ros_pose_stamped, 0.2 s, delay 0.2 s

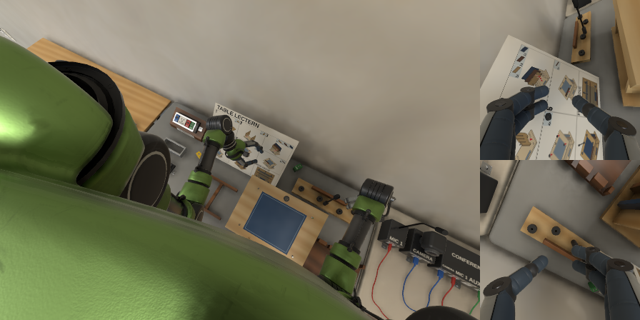R 478 -289 926, 0 6 -100, -62 78 5, 33, tips 0 -26 145, 12 24 147, -12 24 146. L 455 158 955, 45 -65 -62, -84 -6 -54, 33, tips 0 26 146, 12 -24 146, -12 -24 147. Base. Camera 84 30 1765, 36 20 -91, 50 -87 0
right_pose: {position: {x: 0.4778, y: -0.2890, z: 0.9263}, orientation: {x: -0.327, y: 0.944, z: 0.029, w: 0.012}}
right_gripper: {position: 0.0329}
right_thumb: {thumb_x: 0.0000, thumb_y: -0.0257, thumb_z: 0.1452}
right_index: {index_x: 0.0115, index_y: 0.0245, index_z: 0.1466}
right_middle: {middle_x: -0.0115, middle_y: 0.0242, middle_z: 0.1465}
left_pose: {position: {x: 0.4553, y: 0.1585, z: 0.9549}, orientation: {x: 0.583, y: -0.685, z: 0.435, w: 0.043}}
left_gripper: {position: 0.0329}
left_thumb: {thumb_x: 0.0000, thumb_y: 0.0259, thumb_z: 0.1455}
left_index: {index_x: 0.0115, index_y: -0.0240, index_z: 0.1465}
left_middle: {middle_x: -0.0115, middle_y: -0.0244, middle_z: 0.1467}
base: {forward: 0.0000, left: 0.0000, turn_left: 0.000}

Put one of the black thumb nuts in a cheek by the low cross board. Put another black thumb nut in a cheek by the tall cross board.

right_pose: {position: {x: 0.4760, y: -0.2960, z: 0.8270}, orientation: {x: -0.341, y: 0.940, z: 0.002, w: 0.000}}
right_gripper: {position: 0.0327}
right_thumb: {thumb_x: 0.0000, thumb_y: -0.0254, thumb_z: 0.1452}
right_index: {index_x: 0.0115, index_y: 0.0249, index_z: 0.1468}
right_middle: {middle_x: -0.0115, middle_y: 0.0243, middle_z: 0.1464}
left_pose: {position: {x: 0.4663, y: 0.0820, z: 0.9439}, orientation: {x: 0.805, y: -0.508, z: 0.298, w: 0.076}}
left_gripper: {position: 0.0333}
left_thumb: {thumb_x: 0.0000, thumb_y: 0.0253, thumb_z: 0.1448}
left_index: {index_x: 0.0115, index_y: -0.0243, index_z: 0.1466}
left_middle: {middle_x: -0.0115, middle_y: -0.0240, middle_z: 0.1467}
base: {forward: 0.0001, left: 0.0000, turn_left: 0.000}
